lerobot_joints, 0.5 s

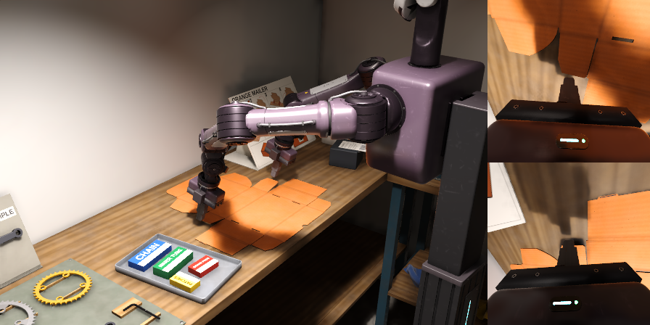R joints 83 14 -115 57 -52 -2 44, 642 -113 890, 25 3 -97, -97 -5 -25, 0. L joints 85 42 -116 76 -50 -8 46, 593 291 889, 25 4 -97, -95 -17 -26, 0. Torso joints 833. Base. Camera -602 1311 1770, 64 -65 -41, -71 -70 1
{"right_j1.pos": 83.0, "right_j2.pos": 14.2, "right_j3.pos": -114.8, "right_j4.pos": 57.1, "right_j5.pos": -52.4, "right_j6.pos": -1.8, "right_j7.pos": 43.7, "right_grip.pos": 0, "left_j1.pos": 84.9, "left_j2.pos": 42.0, "left_j3.pos": -115.5, "left_j4.pos": 76.2, "left_j5.pos": -50.0, "left_j6.pos": -7.7, "left_j7.pos": 45.7, "left_grip.pos": 0, "t1.pos": 833.3, "forward.pos": 0.0, "left.pos": 0.0, "turn_left.pos": 0.0}

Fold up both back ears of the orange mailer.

{"right_j1.pos": 81.2, "right_j2.pos": 12.5, "right_j3.pos": -115.3, "right_j4.pos": 54.9, "right_j5.pos": -51.0, "right_j6.pos": -1.7, "right_j7.pos": 40.2, "right_grip.pos": 0, "left_j1.pos": 83.2, "left_j2.pos": 40.1, "left_j3.pos": -116.0, "left_j4.pos": 74.3, "left_j5.pos": -48.2, "left_j6.pos": -7.5, "left_j7.pos": 42.6, "left_grip.pos": 0, "t1.pos": 832.4, "forward.pos": 0.1, "left.pos": -0.1, "turn_left.pos": 0.0}
